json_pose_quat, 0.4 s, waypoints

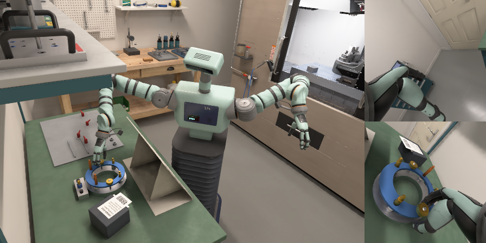R 444 -429 74, -2 -1 -100, 100 -6 -2, 41, tips 13 13 104, 20 66 106, 6 66 105. L 329 448 304, 0 0 -100, -91 -42 0, 81, tips 13 10 103, 18 -89 104, 3 -90 105. Base. Camera 1303 157 882, -85 -18 -50, -24 97 5
{"right": {"position": [0.444, -0.429, 0.074], "rotation": [0.003, -0.728, -0.685, 0.007], "gripper": 0.041, "thumb": [0.013, 0.013, 0.104], "index": [0.020, 0.066, 0.106], "middle": [0.006, 0.066, 0.105]}, "left": {"position": [0.329, 0.448, 0.304], "rotation": [0.001, -0.843, 0.538, 0.000], "gripper": 0.081, "thumb": [0.013, 0.010, 0.103], "index": [0.018, -0.089, 0.104], "middle": [0.003, -0.090, 0.105]}, "base": [0.000, 0.000, 0.000]}

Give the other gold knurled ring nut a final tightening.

{"right": {"position": [0.446, -0.430, 0.075], "rotation": [-0.001, -0.484, -0.875, 0.002], "gripper": 0.040, "thumb": [0.013, 0.012, 0.105]}}
